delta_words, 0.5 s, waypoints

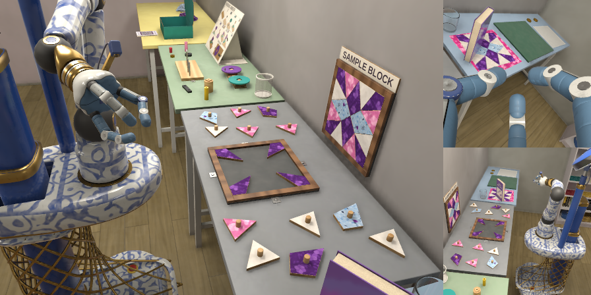R -147 296 521, 73 28 -62, -65 3 -76, 27, tips 0 -21 147, 18 11 147, -18 11 147. Base. Camera 685, 1 55 84, 100 -2 0

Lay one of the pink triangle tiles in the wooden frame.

R away 1 open 1t500500501i500500500m500500500 B510466500
